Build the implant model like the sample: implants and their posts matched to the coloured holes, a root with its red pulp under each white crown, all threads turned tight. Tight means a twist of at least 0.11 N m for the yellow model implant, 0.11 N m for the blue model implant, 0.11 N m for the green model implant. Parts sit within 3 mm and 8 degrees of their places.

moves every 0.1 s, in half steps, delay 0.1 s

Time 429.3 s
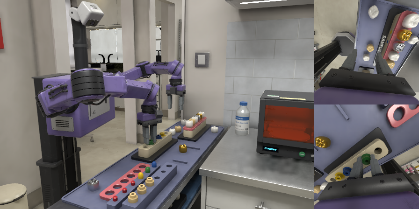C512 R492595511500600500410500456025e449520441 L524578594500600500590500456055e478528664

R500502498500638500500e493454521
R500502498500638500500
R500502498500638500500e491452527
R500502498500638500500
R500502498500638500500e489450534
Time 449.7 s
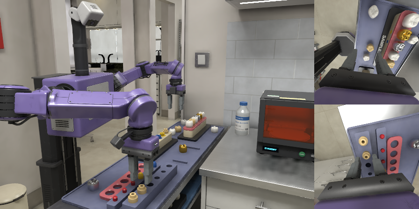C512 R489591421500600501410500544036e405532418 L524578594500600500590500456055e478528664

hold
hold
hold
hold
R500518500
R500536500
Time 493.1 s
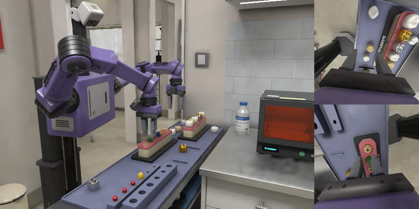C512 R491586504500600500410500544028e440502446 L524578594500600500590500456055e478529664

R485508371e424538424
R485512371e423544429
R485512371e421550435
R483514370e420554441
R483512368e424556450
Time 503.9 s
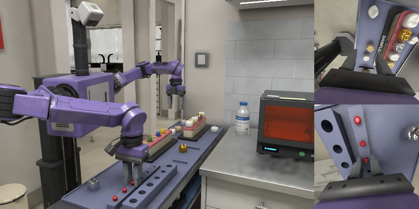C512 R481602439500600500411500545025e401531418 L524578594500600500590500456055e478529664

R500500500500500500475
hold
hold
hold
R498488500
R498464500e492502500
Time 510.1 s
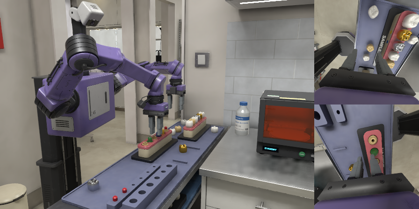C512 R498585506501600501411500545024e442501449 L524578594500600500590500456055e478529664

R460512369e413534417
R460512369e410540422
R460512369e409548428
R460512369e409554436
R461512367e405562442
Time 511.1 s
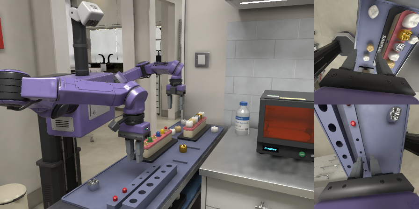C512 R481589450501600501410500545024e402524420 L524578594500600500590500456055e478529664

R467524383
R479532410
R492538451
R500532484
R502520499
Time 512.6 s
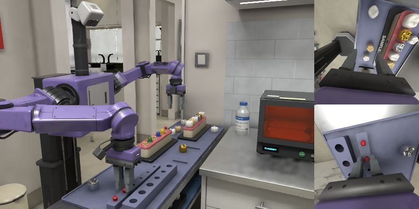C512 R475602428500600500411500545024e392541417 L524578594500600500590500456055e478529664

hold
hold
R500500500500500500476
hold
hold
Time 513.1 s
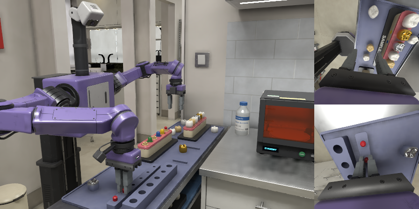C512 R475602428500600500411500545013e392541417 L524578594500600500590500456055e478529664

hold
R500496500
R500478500
R500456506
R508442533
R515444565
R522454596
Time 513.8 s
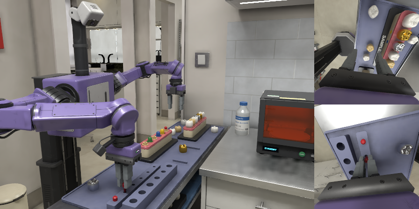C512 R476595431500600500411500545013e394537418 L524578594500600500590500456055e478528664

R525468615
R527476622
R527478624
R527478624
R527478624e577430538
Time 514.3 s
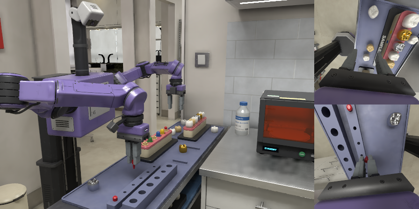C512 R481589453500600499411500545013e405523421 L524578594500600500590500456055e478528664

R528478627e580436544
R528478627e580442551
R529478625e580444559
R529478625e578448567
R529478625e577454573
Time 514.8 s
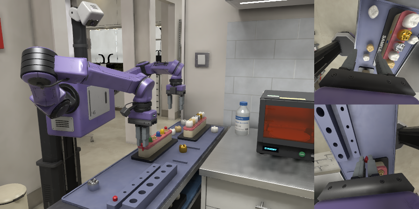C512 R488584482500600499411500545013e426506434 L524578594500600500590500456055e478528664

R528478627e573460578
R528484627e572466582
R529490625e572474584
R528500618e566484582
R526508603e560494575
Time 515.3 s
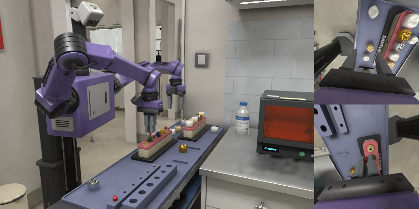C512 R494580509499600499411500545013e442498452 L524578594500600500590500456055e478528664

R517518574
R510526542
hold
R503512503
hold
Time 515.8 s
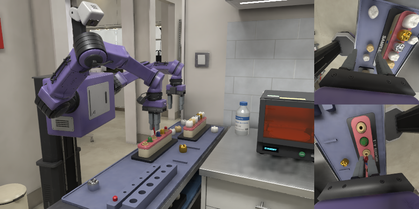C512 R497584521500600500411500545013e448499460 L524578594500600500590500456055e478528664

hold
R500500502
hold
hold
hold
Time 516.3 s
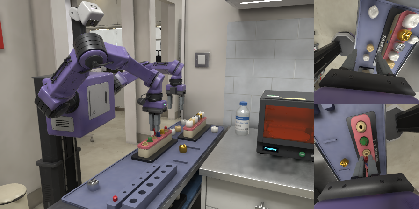C512 R497584521500600500411500545013e448499460 L524578594500600500590500456055e478528664

R497502495
R494508492
R494520492
R497530495
R499532498
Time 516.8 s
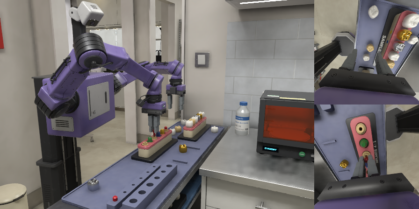C512 R496587520500600500411500545013e449500459 L524578594500600500590500456055e478528664

R500526500
R500516500
hold
hold
R500500500
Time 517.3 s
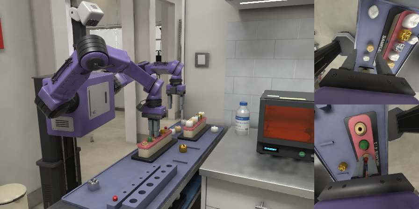C512 R496590520500600500411500545013e450500459 L524578594500600500590500456055e478528664

hold
hold
hold
R500500500500500500511
hold
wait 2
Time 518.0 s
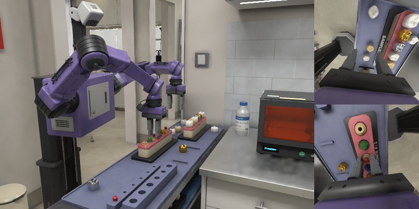C512 R496590520500600500411500545024e450500459 L524578594500600500590500456055e478528664

R498498500
R498488500
R499474498
R492466473
R484466438
R474480405e438502425
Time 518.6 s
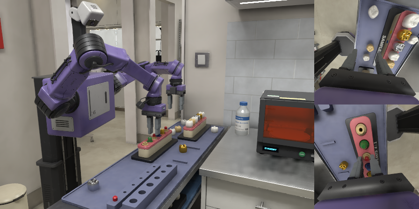C512 R496587519500600500411500545024e448499458 L524578594500600500590500456055e478528664

R469494385e429514410
R467504374e426524409
R468508372e419530412
R465510374e415538417
R465510374e412544425
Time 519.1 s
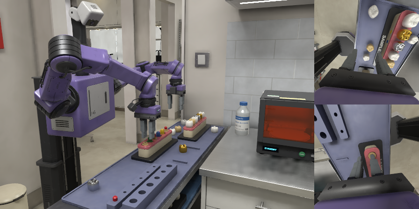C512 R489585493500600501411500545024e429504437 L524578594500600500590500456055e478528664

R465510374e408552430
R466510372
R468512372
R467512374
R467510374e412584457
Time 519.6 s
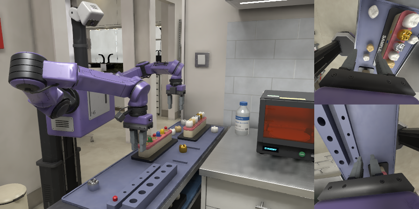C512 R482587468500600501411500545024e412514425 L524578594500600500590500456055e478529664

R465510374e416596465
R466510372e423614471
R466512372e433616481
R466512370
R466512370
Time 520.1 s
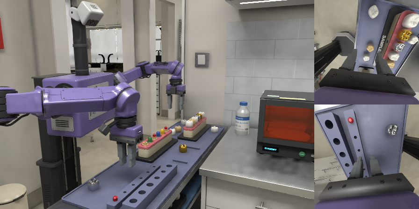C512 R475589442501600501410500544024e394535418 L524578594500600500590500456055e478528664

R470516381
R476524397
R486532431
R498536467
R504528491498500500500
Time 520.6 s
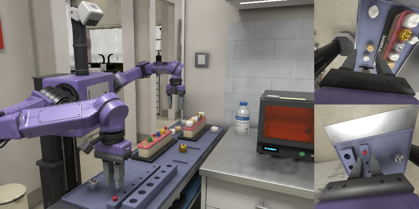C512 R469594417500600501410500545024e386550418 L524578594500600500590500456055e478528664

hold
hold
hold
hold
R500514502
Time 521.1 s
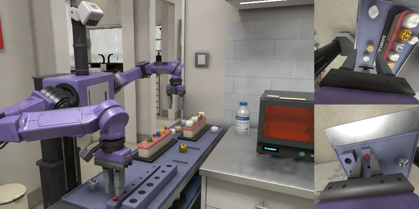C512 R470597417500600500410500545024e386550418 L524578594500600500590500456055e478528664

R500528502
R500534502
R500528500
hold
hold
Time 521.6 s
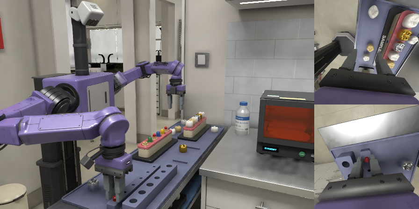C512 R470602417500600500410500545024e386550419 L524578594500600500590500456055e478528664

hold
R500500500500500500476
hold
hold
hold
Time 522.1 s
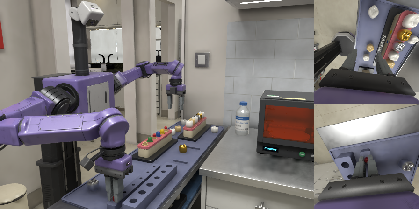C512 R470602417500600500410500545013e386550419 L524578594500600500590500456055e478528664

R500496500
R500478500
R500456506
R506444534
R514446569
R521458600
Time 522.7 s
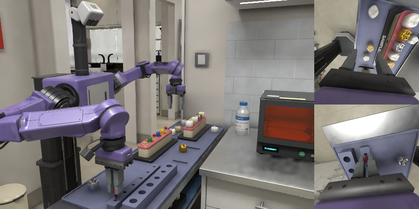C512 R471594422501600500411501545013e387548418 L524578594500600500590500456055e478528664

R524470617
R525480626
R524482628
R524484628
R526482628
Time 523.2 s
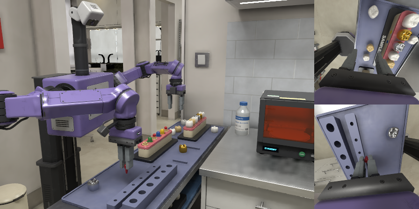C512 R476589445500600499411500545013e395535418 L524578594500600500590500456055e478528664

R525484630
R527482630
R527482630
R528482628e590430553
R526482628e590438561
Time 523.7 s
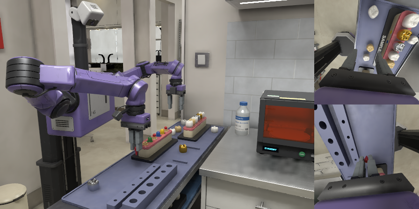C512 R482586473500600499411500545013e413515425 L524578594500600500590500456055e478528664

R526484628e586446567
R525486622e582454570
R523492609e572464567
R517502582e555480551
R512510552
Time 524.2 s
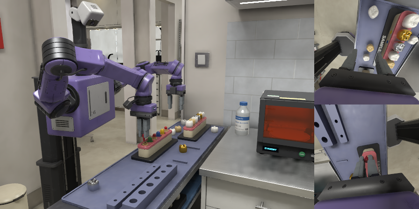C512 R487583500500600499410500545013e434502441 L524578594500600500590500456055e478528664

R506512526
hold
hold
hold
hold
R497502495
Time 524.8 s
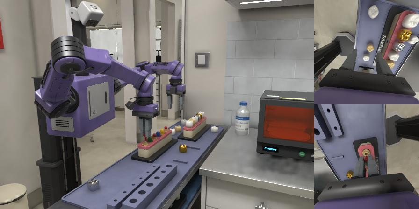C512 R488584503500600500410500545013e436502443 L524578594500600500590500456055e478528664

R496508491
R496520491
R498530493
R499532498
R500526500
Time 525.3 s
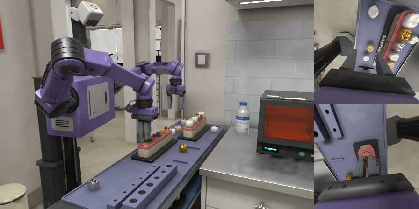C512 R487588502500600500410500545013e436503442 L524578594500600500590500456055e478528664

R500516500
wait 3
R500502500
R500500500
hold
hold
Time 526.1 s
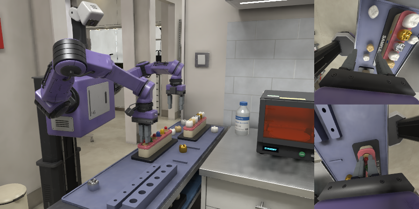C512 R487590502500600500410500545013e437504442 L524578594500600500590500456055e478528664

hold
R500500500500500500511
hold
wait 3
R500488500
R502474500
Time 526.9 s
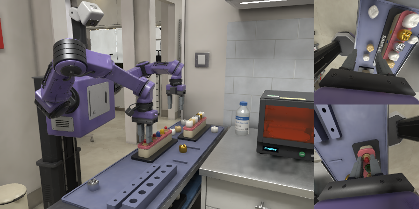C512 R487590502500600500410500545024e437504442 L524578594500600500590500456055e478528664

R523464508500490500500
R550464516500478500531
R576476527500468502500
R595490532500462500500e568524542
R602506536500460500500e576536543
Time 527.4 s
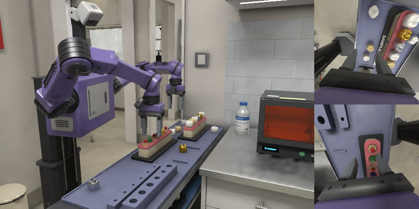C512 R498584506500600500405500530055e444504448 L524578594500600500590500456055e478528664

R603516534500458500500e577544548
R603524534500458498500e574550551
R601534533500458498500e571556555
R592544535500462498500e565558555
R576550535500468498500e555558551
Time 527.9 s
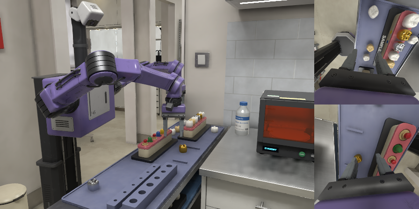C512 R520589513499600500400499499055e460515459 L524578594500600500590500456055e478528664

R552548531500480498500
R527542523500488498500
R511528513
hold
hold
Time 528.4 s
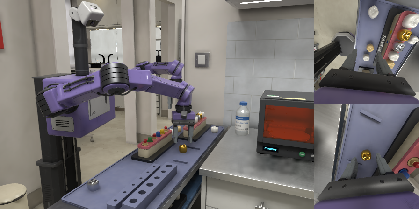C512 R527597518499600500401499489055e466522465 L524578594500600500590500456055e478529664

hold
hold
R500520500500498498500
R500540500500494498500
R500548500500494500500
R500540498
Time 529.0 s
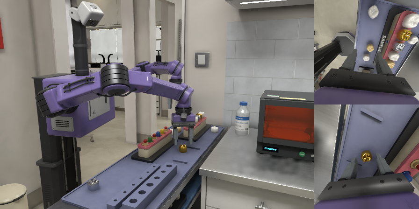C512 R527601518500600500401500487055e466524465 L524578594500600500590500456055e478529664

R500524498
hold
hold
hold
R500500500500500500460
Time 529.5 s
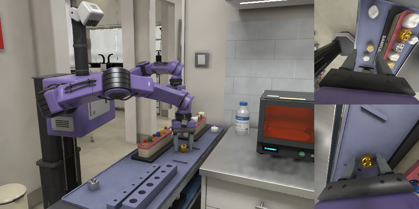C512 R527606518500600500401500486055e467525465 L524578594500600500590500456055e478529664

R502500500500500500460
R500500500500500500460
R500500500500500500490
R500492500500500500490
R500480500500500500490
R492460506500506500500e493482496
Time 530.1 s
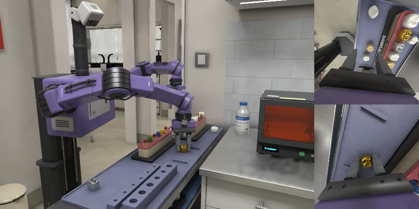C512 R527605518500600500401500486035e467525465 L524578594500600500590500456055e478529664

R479440519500516500500
R463426532500526500500
R453424542500534500500
R447430547500540500500
R445438548500542502500
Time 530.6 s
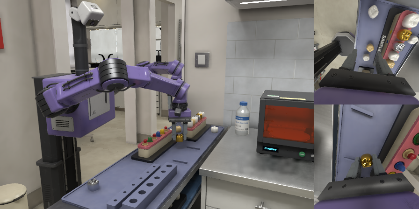C512 R523593522501600500400501499035e464517466 L524578594500600500590500456055e478528664

R445450548500542502500e478448523
R445464548500542502500e480456524
R447478547500540500500
R453488542500536500500
R461498534500530500500
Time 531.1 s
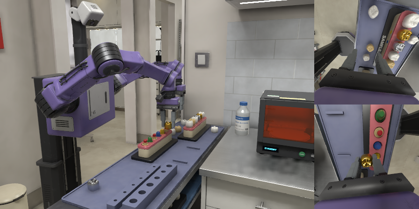C512 R510583534500600500406501533035e458503472 L524578594500600500590500456055e478528664

R473508524502520500500
R485512513502512500500
hold
hold
hold
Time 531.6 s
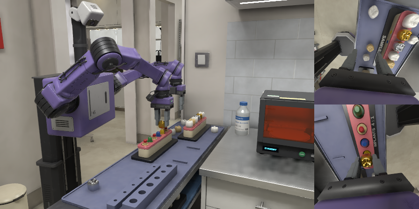C512 R505584538500600500410500544035e457502474 L524578594500600500590500456055e478528664

hold
hold
R498504500
R498508500
R498520500
R498530500
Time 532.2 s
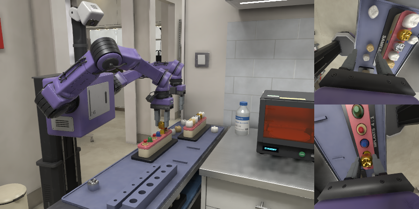C512 R505585538500600500410500545035e458502474 L524578594500600500590500456055e478528664

R498532500
R500528500
hold
hold
hold
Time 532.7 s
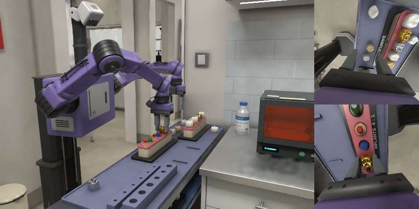C512 R505591538500600500410500545035e459504475 L524578594500600500590500456055e478528664

R498502500500500500510
hold
hold
hold
R500494500
R500474500e495496495
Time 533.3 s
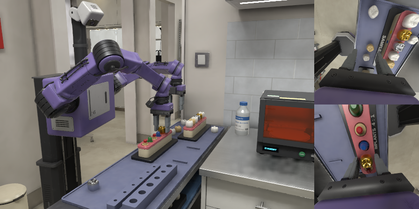C512 R505591538500600500410500545045e459504475 L524578594500600500590500456055e478528664

R497452495e486486488
R481448467500504500500e469476466
R463458435500506500510e453470439
R443480406500508500500e440474417
R434496391500510502500e433480405
